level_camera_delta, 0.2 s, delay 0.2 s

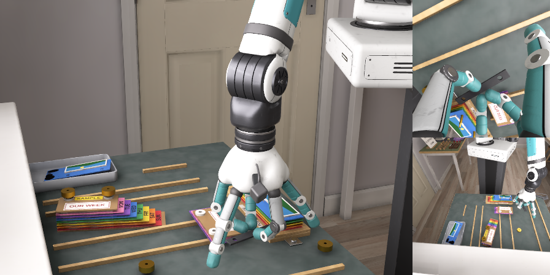R 72 451 802, 0 100 1, -58 0 82, 13, tips 0 -15 132, 98 -32 140, 8 12 132, -8 12 132, -101 -32 139. Base. Camera 1264, 0 34 94, 100 0 0

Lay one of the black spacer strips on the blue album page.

R514482554499416500487t500503498i500500500m500497499r500497499l500500500 B500500500
